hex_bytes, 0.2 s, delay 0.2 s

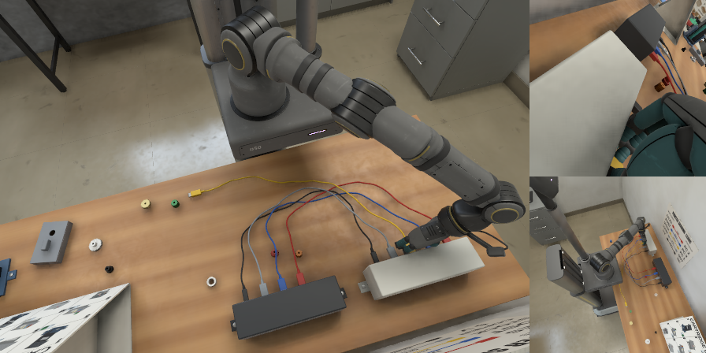R 291 722 191, 0 100 0, -98 0 -19, 11, tips 10 27 104, 17 50 106, 3 52 106. Base. Camera 769, -7 87 49, 100 8 0

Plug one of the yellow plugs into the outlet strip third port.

7FC8038007FB7FD7F6FFF7EF7D580B7FD81480F7FD81B806800800800
